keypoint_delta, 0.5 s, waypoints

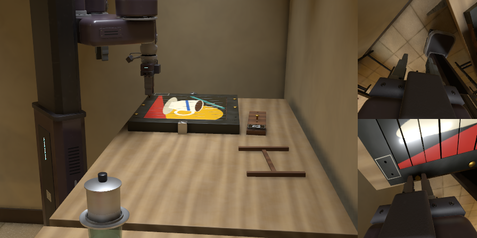R -124 393 1868, 0 100 1, -18 1 -98, 22. L -339 269 2010, 0 100 0, 56 0 -83, 50. Base. Camera 456, 0 26 96, 100 0 0

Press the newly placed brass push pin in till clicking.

R500490499496501479504500522 L500500500 B500500500
